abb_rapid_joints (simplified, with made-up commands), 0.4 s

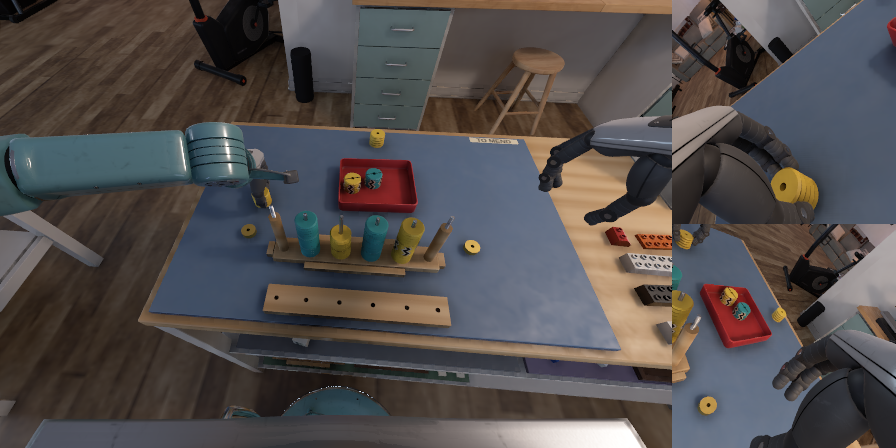R joints 112 93 -84 139 88 -67 23, 396 -306 200, 0 0 -100, 90 43 0, 47, tips 15 16 124, 24 78 125, 6 77 125. L joints 90 39 -94 113 40 -82 91, 537 151 40, -1 0 -100, -98 -18 1, 29, tips 16 -24 124, 24 -68 125, 6 -69 125. Torso joints 231. Base. Head 0 56. Camera 171 0 473, 56 0 -83, 0 -100 0
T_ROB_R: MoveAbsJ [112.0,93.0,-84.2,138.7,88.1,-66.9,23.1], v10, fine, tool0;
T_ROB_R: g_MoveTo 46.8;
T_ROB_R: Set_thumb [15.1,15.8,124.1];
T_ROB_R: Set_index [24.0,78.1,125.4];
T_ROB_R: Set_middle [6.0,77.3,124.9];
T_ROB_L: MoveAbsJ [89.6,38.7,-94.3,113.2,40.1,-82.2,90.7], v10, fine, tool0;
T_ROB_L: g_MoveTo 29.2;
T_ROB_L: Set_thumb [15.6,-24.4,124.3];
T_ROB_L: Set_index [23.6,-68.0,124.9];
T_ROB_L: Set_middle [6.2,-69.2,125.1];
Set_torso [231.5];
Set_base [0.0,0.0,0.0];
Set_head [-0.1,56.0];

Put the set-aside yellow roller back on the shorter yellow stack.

T_ROB_R: MoveAbsJ [111.9,93.0,-84.3,138.8,87.9,-66.8,23.1], v10, fine, tool0;
T_ROB_R: g_MoveTo 47.4;
T_ROB_R: Set_thumb [15.2,15.7,124.1];
T_ROB_R: Set_index [24.0,78.2,125.3];
T_ROB_R: Set_middle [5.9,76.5,124.9];
T_ROB_L: MoveAbsJ [97.2,35.3,-90.5,120.5,49.0,-90.6,91.8], v300, fine, tool0;
T_ROB_L: g_MoveTo 13.1;
T_ROB_L: Set_thumb [16.6,-43.3,119.3];
T_ROB_L: Set_index [22.5,-58.9,122.9];
T_ROB_L: Set_middle [6.2,-58.2,122.1];
Set_base [-0.1,0.0,0.0];
